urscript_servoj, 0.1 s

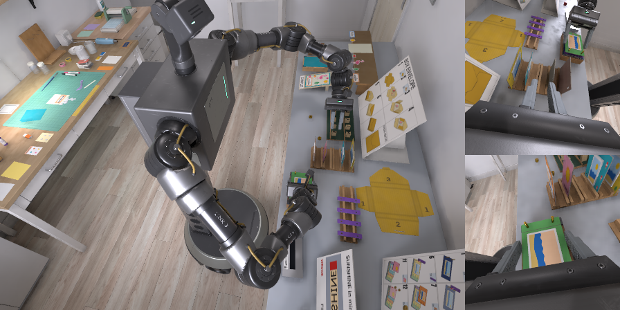R joints 49 32 -80 100 -40 -4 -135, 432 -10 54, -3 77 -64, 100 4 0, 85. L joints 67 50 -81 81 -53 30 -147, 551 252 136, 1 -76 -65, -100 -2 0, 22. Torso joints 808. Base. Camera 397 -610 1018, -24 57 -79, 96 24 -12
servoj([0.8631, 0.5506, -1.3961, 1.7415, -0.7052, -0.0673, -2.3503]) # right
rq_move(58) # right
servoj([1.1630, 0.8730, -1.4121, 1.4097, -0.9269, 0.5228, -2.5632]) # left
rq_move(205) # left
set_torso([0.808])
set_base([0.000, 0.000, 0.0000])

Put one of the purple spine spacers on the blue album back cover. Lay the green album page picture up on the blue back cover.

servoj([0.8549, 0.5489, -1.4003, 1.7276, -0.6977, -0.0634, -2.3660]) # right
rq_move(69) # right
servoj([1.1628, 0.8733, -1.4117, 1.4107, -0.9268, 0.5222, -2.5628]) # left
set_base([0.000, 0.000, 0.0001])
